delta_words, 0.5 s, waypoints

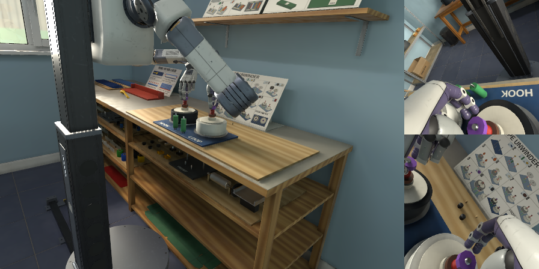R 61 250 1117, 0 100 0, 38 0 93, 40, tips 14 19 124, 24 74 126, 6 74 125, -10 40 60, -22 40 55. L -73 250 1281, 0 100 0, 26 0 97, 39, tips 17 -20 125, 24 -73 125, 6 -74 125, -10 -41 60, -22 -40 55. Base. Camera 1208, 2 33 94, 100 -5 0

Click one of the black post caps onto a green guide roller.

R right 54 up 24 away 50 cw 10 close 7t502505500i500495500m500496500r500500506l501500505 L right 41 up 17 away 13 ccw 13 close 6t498496500i500504500m500505500r500501505l501501505 B500500500
